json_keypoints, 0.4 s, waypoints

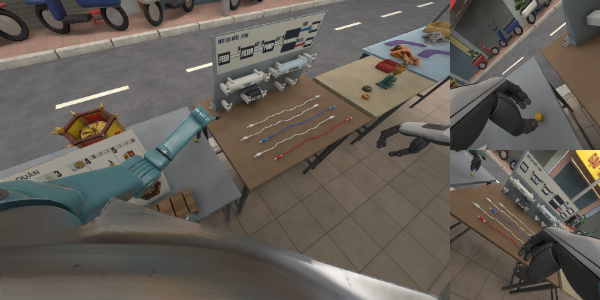R 520 -430 238, 3 -1 -100, 81 59 2, 21, tips 15 29 124, 24 65 125, 6 65 125. L 543 293 61, -1 0 -100, -51 -86 0, 31, tips 15 -24 124, 24 -70 125, 7 -70 125. Base. Head 15 56. Camera 108 18 647, 54 15 -83, 26 -97 0
{"right": {"points": [516.2, -429.4, 357.5, 503.6, -442.2, 237.1, 537.0, -417.9, 238.1], "thumb": [15.0, 28.6, 124.0], "index": [24.0, 64.9, 125.0], "middle": [5.9, 64.9, 125.0]}, "left": {"points": [543.5, 293.5, 181.0, 529.9, 271.4, 61.1, 555.9, 315.5, 60.9], "thumb": [14.9, -23.7, 124.1], "index": [23.8, -69.6, 125.2], "middle": [6.8, -70.2, 125.0]}, "base": [0.0, 0.0, 0.000], "head": [0.263, 0.978]}

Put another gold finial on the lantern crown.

{"right": {"points": [516.1, -429.3, 357.7, 503.1, -442.3, 237.2, 537.2, -417.6, 238.3], "thumb": [15.1, 28.6, 124.0], "middle": [5.9, 64.9, 124.9]}, "left": {"points": [543.2, 292.7, 135.3, 531.0, 270.6, 15.3, 556.7, 314.9, 15.4], "thumb": [15.0, -23.4, 124.1], "index": [23.7, -69.3, 125.1], "middle": [6.8, -70.2, 124.9]}, "head": [0.261, 0.978]}
